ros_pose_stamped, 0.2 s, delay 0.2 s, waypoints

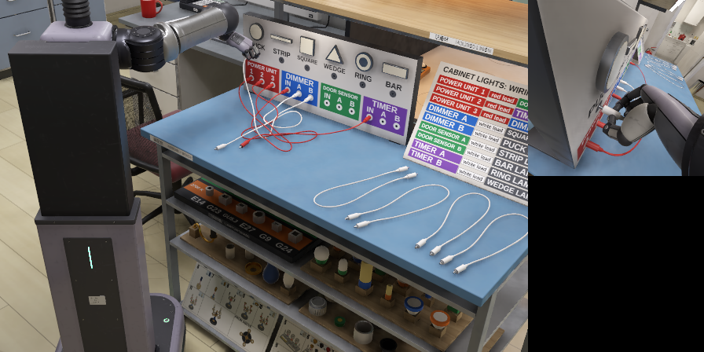R 555 -443 1000, 37 -36 -86, -69 -72 0, 1, tips 15 28 90, 16 47 91, 5 38 53, -8 36 47. Base. Camera -1522 -434 1796, 85 -2 -52, -2 -100 1
pose: {position: {x: 0.5546, y: -0.4426, z: 0.9998}, orientation: {x: 0.893, y: -0.360, z: 0.249, w: 0.102}}
gripper: {position: 0.0014}
thumb: {thumb_x: 0.0151, thumb_y: 0.0282, thumb_z: 0.0899}
index: {index_x: 0.0156, index_y: 0.0466, index_z: 0.0910}
middle: {middle_x: 0.0052, middle_y: 0.0378, middle_z: 0.0529}
ring: {ring_x: -0.0083, ring_y: 0.0360, ring_z: 0.0470}
base: {forward: 0.0000, left: 0.0000, turn_left: 0.000}

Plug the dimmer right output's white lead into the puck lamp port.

pose: {position: {x: 0.5605, y: -0.4487, z: 1.0018}, orientation: {x: 0.888, y: -0.345, z: 0.285, w: 0.109}}
gripper: {position: 0.0000}
thumb: {thumb_x: 0.0192, thumb_y: 0.0490, thumb_z: 0.0780}
index: {index_x: 0.0196, index_y: 0.0286, index_z: 0.0781}
middle: {middle_x: 0.0051, middle_y: 0.0379, middle_z: 0.0529}
ring: {ring_x: -0.0083, ring_y: 0.0360, ring_z: 0.0471}
